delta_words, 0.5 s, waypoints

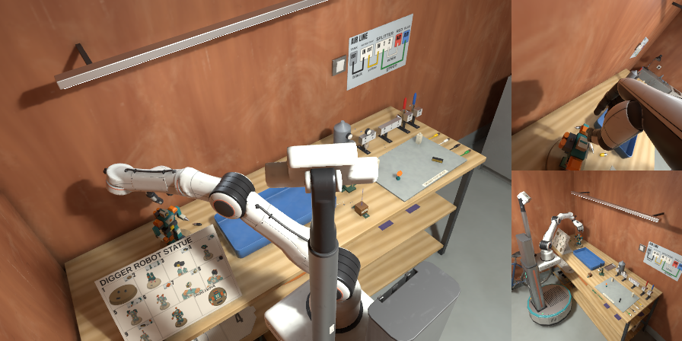R -470 978 1029, -7 98 16, 61 -9 79, 19, tips 22 38 176, 22 97 177, 9 62 104, -14 57 93, -30 56 84. Base. Camera 1251, -8 65 75, 99 12 0

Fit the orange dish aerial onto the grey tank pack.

R right 198 up 39 away 47 cw 9 tipleft 2 open 4t500496500i500501501m500501501r500500501l500500500 B500500500
